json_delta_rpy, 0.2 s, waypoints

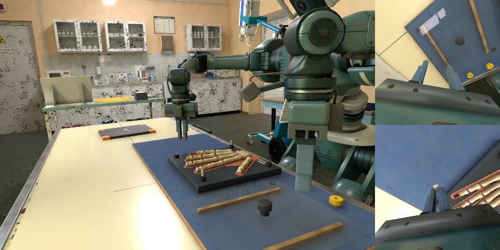R 489 -158 811, 0 0 -100, -79 62 0, 9. L 488 384 868, 0 0 -100, -72 -69 0, 46. Base. Camera 783 657 1034, -35 -91 -21, -93 37 -4

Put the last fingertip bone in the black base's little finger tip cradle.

{"right": {"position": {"x": -1.2, "y": 22.8, "z": 0.0}, "rotation": {"roll": 0.0, "pitch": 0.0, "yaw": -25.5}, "grip": 0.07}, "left": {"position": {"x": 0.1, "y": -0.1, "z": 0.5}}}
